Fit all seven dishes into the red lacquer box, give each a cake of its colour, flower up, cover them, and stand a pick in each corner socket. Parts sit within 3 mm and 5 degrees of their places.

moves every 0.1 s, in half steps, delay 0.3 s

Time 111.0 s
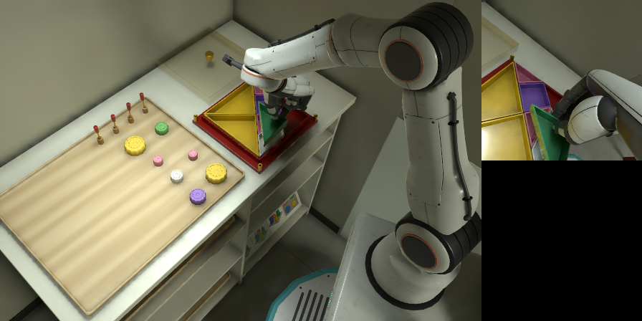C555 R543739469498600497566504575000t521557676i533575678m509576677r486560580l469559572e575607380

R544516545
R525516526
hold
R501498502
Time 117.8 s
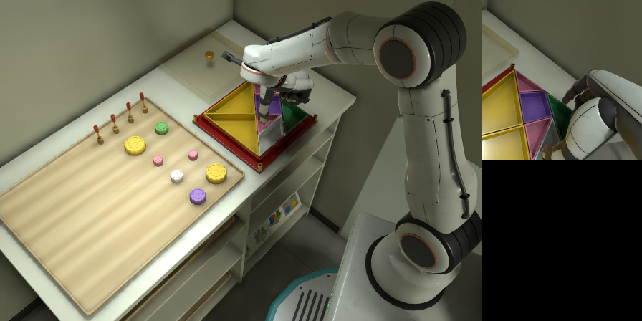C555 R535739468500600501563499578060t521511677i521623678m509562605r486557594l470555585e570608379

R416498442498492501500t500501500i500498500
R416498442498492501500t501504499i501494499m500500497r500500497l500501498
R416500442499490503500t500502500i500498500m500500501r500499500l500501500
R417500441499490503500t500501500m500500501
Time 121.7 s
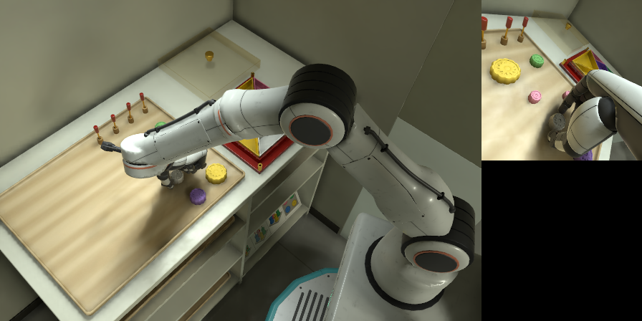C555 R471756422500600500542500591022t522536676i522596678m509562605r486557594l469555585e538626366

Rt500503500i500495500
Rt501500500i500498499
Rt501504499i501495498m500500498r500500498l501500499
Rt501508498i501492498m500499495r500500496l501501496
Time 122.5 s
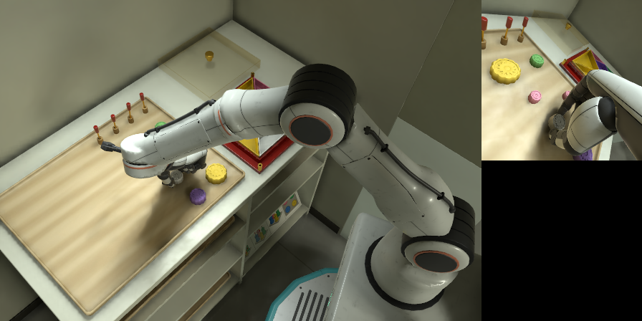C555 R471756422500600500542500591015t522539676i522590678m509561601r486557590l470556581e538626366

Rm500500496r500501496l500501497
R503496501t500508498m500500496r500501496l500501497
R503478501
R507458503m500500496r499501496l500501497
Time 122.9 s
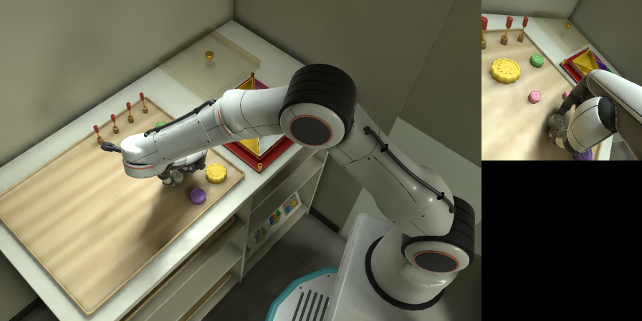C555 R471756422500600500542500591013t521541676i522589677m509561596r486557586l470558577e538626366

R525444512
R549442525t501507499m500501497r499501497l500501498
R568456535m500502498r500502498
R580474542500502500500
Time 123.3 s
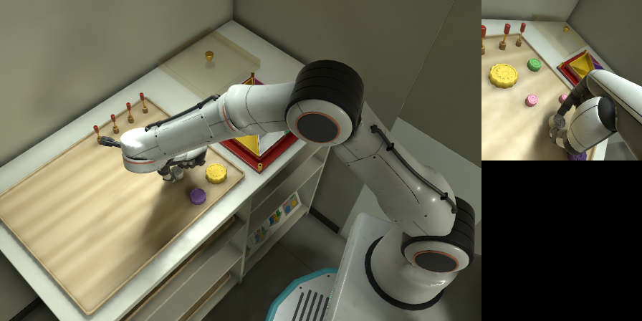C555 R472750423499600500542500591013t521541676i522589677m509562592r486558582l469559574e540623365

R588490546
R588494546t502508498i501492498r500502499
R590498545
R588498543
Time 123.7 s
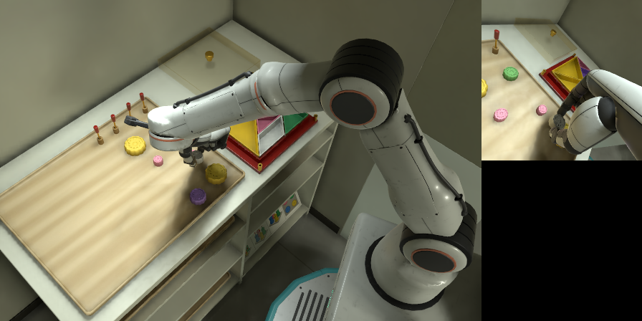C555 R489742432499600500543501591013t521542676i522589677m509564589r486560580l469559573e554613367

R590498545
R587498544
R588498543
R588500543
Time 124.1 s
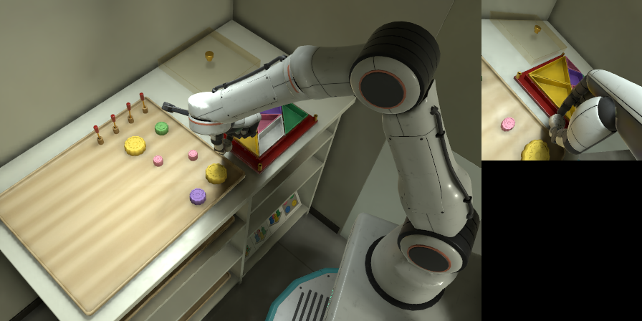C555 R508742442499600500543501591013t522542676i522589677m509564589r486561579l469560573e564608369

R583504542
R576508540502502499500
R559512529
R538514520
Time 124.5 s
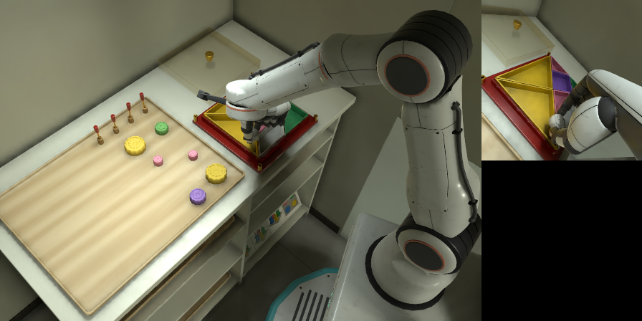C555 R527743452499600499542501591013t522542676i522589677m509564589r486561579l469560573e573605372

R517510507
hold
hold
hold
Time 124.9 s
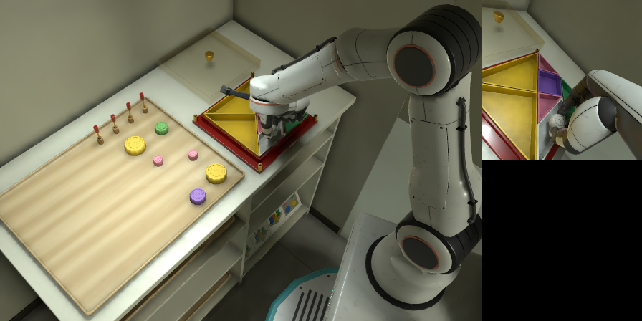C555 R536746457499600499543501590013t522542676i522589677m509564589r486561579l469560573e575605374

hold
hold
hold
hold
hold
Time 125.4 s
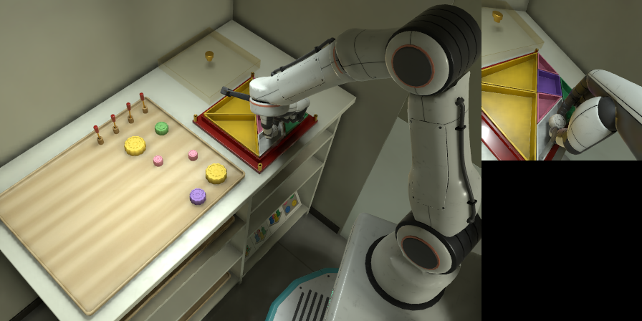C555 R536746457499600500543500590013t522542676i522589677m509564589r486561579l469560573e575605374

R499512498502500499500
R499524498
R502530499
R502526499501502502500
R502520499
R502514499
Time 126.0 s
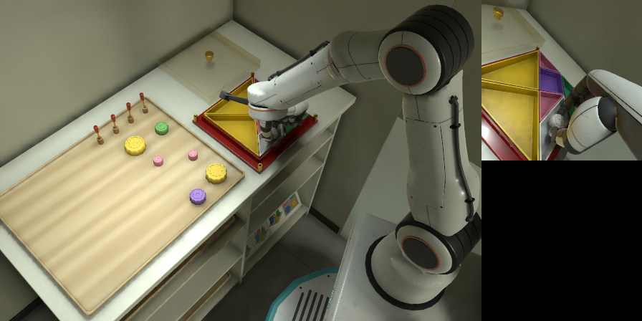C555 R536750457500600501543499590013t522542676i522589677m509564589r486561579l469560573e572607376

R502506499
hold
hold
Rt500505499i500494499
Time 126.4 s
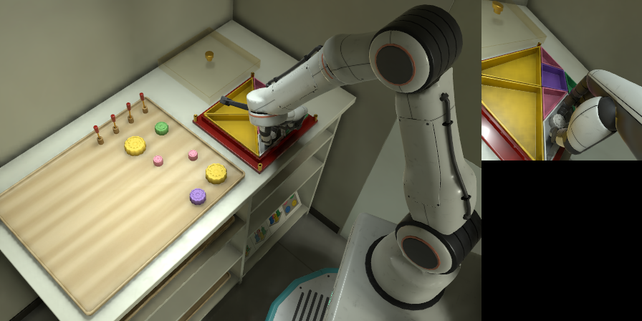C555 R536754457499600501544499590013t522542676i522589677m509564589r486561579l469560573e570608378

Rt500502500i500498500
Rt500499500i500501500
Rt500499500
Rt500498500i500502500
Rt500498500i500502500
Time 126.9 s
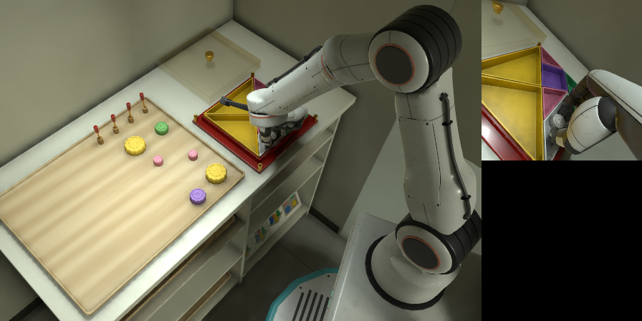C555 R536754457499600501544499590014t522541676i522590678m509564589r486561579l469560573e570608378

Rt500496500i500503500
Rt500497500
Ri500503500m500499503r500499502l500499502
Ri500503500m500499508r500498506l501497504
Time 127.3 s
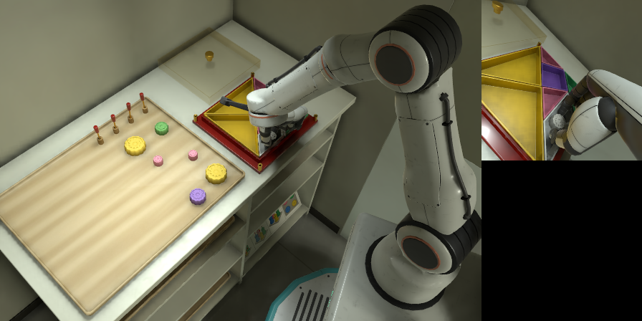C555 R536754457499600501544499590018t521539676i522592678m509564589r486561579l469560573e570608378

Rt500499500m500497510r500495507l501496506
Ri499502500m499499510r500498508l501498507
Rm499500507
R500486500m500502505r500500506l501500505
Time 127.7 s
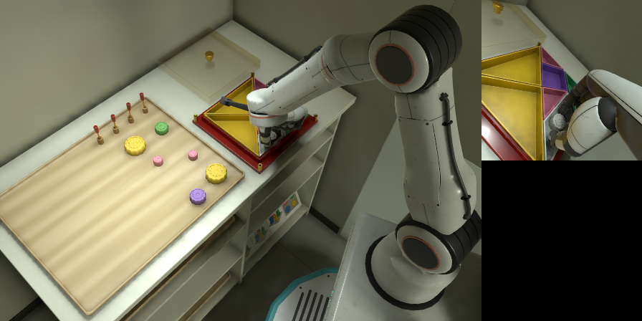C555 R536754457499600501544499590021t521536676i522596678m509562595r486559583l469557576e570608378

R500472500m500501503r500500503
R501462497r500500503
R501464497m500500501l500500501
R502478499m500500501
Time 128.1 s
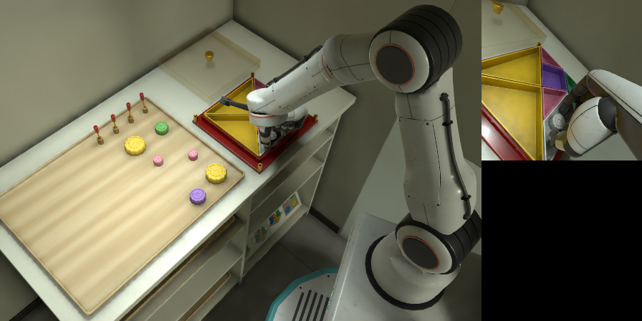C555 R536753457500600501544499590023t521536676i521598678m509561603r486558590l470556582e571608378

R502492499
hold
hold
R488484489500498500500t500493500i500506500
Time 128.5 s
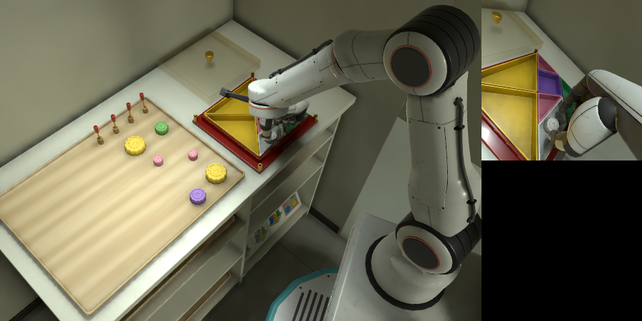C555 R536746457499600501544499590023t521536676i521598678m509562605r486558593l470555584e574605374

R472472478500496500500t500487500i500512500
R450472459500494500500t500483500i500516500
R431482446500490500500t500485500i500514500
R421490438499490498500
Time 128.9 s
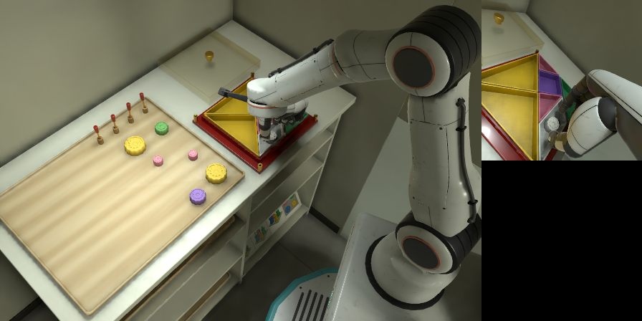C555 R533743455499600501543499590032t521529676i521604678m509562605r486558593l470555584e575604372

R418496435497490499500i500504500
R420502434498488501500
R422508437498488501500
R423516439498490501500
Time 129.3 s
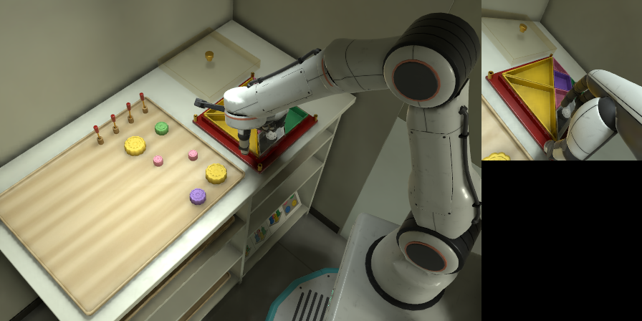C555 R517740442500600502536498593054t521515676i521618678m509562605r486558593l470555584e570604367

R432526445497492502500
R454534461497494502500
R477536482498496501500
R494522495
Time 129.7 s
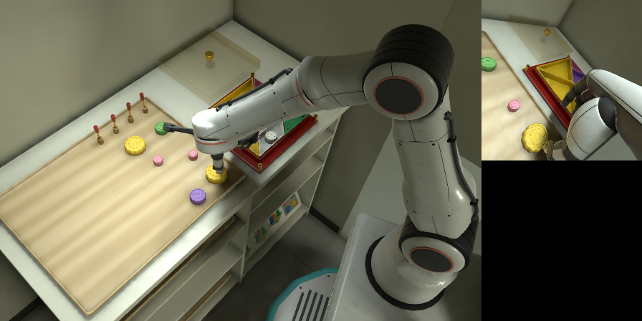C555 R502743430500600502530498595055t521514676i521618678m509562605r486558593l470555584e564606364

R499506498
hold
R503498501498500501500
hold
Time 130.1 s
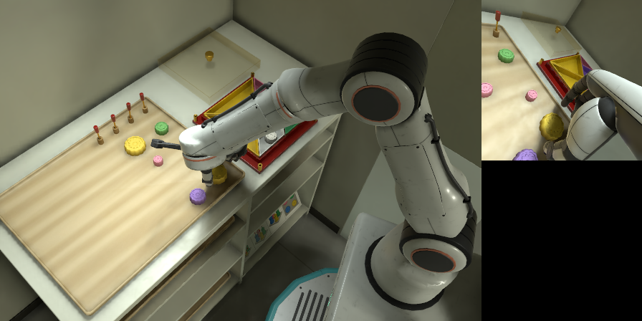C555 R497749426500600501528499596055t521514676i521618678m509562605r486558593l470555584e558610364

hold
R503514501t500505500i500497500
R503528501t500507500i500495500
R501532502i500495500
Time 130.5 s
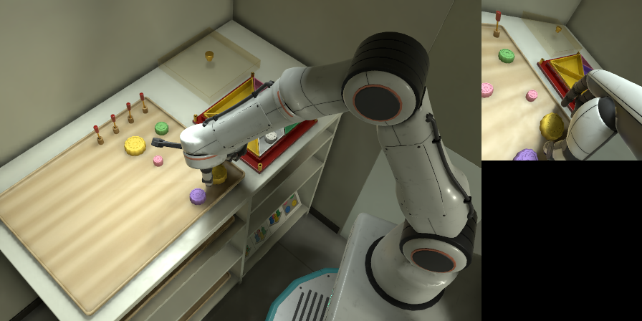C555 R497749426500600501528500596055t521514676i521618678m509562605r486558593l470555584e558610364

R500524500t500501500i500499500
R502514499t500504500i500496500m500500499r500500499l500500499
Rt500501500i500498500m500500501r500499501l501500500
Rt500503500i500496500m499500500r500499500
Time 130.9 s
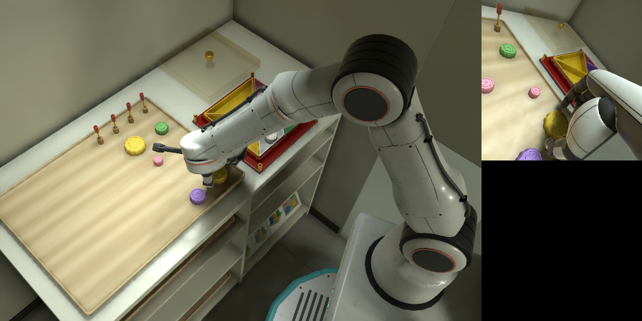C555 R497755426500600500528500596046t521520676i521614678m509562605r486558593l470555584e555612365

Rt500499500i500501500m500500501r500500501l500500501
Rt500502500i500498500
Rt500504500i500495500
Rt500505500i500495500
Rt500505500i500495500
Rt500504500i500495500
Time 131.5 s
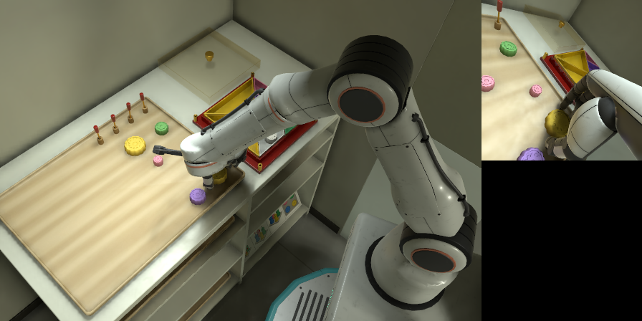C555 R497756426500600501528500596043t521522676i521611678m509562606r486557594l470555585e554613366

Rt500504500i500495500
Rt500501500i500499500
Rt500504500i500495499m500500498r499500498l501500498
Rt501508499i501492498m500499495r500500496l501501496
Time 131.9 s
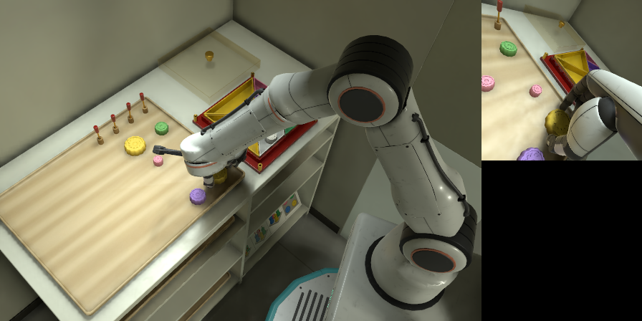C555 R497756426500600501528500596034t521528676i521605678m509562606r486557594l470555585e554613366

Rt501509499i501490499r500500496
Rt501510499i501490499m500500495r500500496l501501496
Rm500500495r500500496l501501496
Rt501511498i501490498r500500496
Rm500500496r500501496l500501497
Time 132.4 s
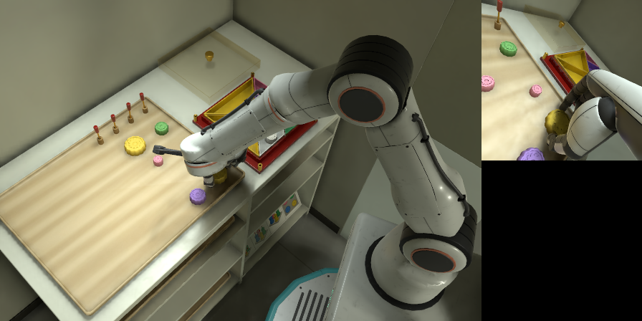C555 R497756426500600501528500596031t521529676i522603678m509561601r486557590l470556581e554613366

Rm500500496r500501496l500500497
R503496501m500500496r499501496l500501497
R503478501m500501496r499501496l500501497
R503456505
